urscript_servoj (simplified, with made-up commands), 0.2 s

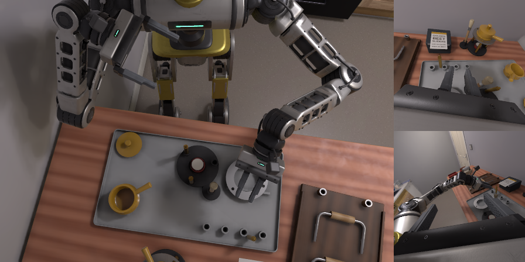R joints 68 20 -2 143 -90 99 40, 277 -61 391, 38 88 -29, 90 -42 -11, 110. L joints 66 46 -55 112 -129 66 35, 558 134 184, 72 -34 -60, -43 -91 0, 25. Torso joints 412. Base. Camera 618 10 979, -29 0 -96, 3 100 -1
right: servoj([1.1938, 0.3494, -0.0288, 2.4926, -1.5651, 1.7358, 0.6974])
right: rq_move(0)
left: servoj([1.1491, 0.8085, -0.9621, 1.9619, -2.2465, 1.1598, 0.6064])
left: rq_move(196)
set_torso([0.412])
set_base([0.000, 0.000, 0.0000])

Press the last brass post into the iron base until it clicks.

right: servoj([1.1905, 0.3496, -0.0287, 2.4944, -1.5661, 1.7353, 0.6959])
left: servoj([1.1744, 0.7759, -0.9857, 1.7662, -2.2111, 1.0697, 0.4942])
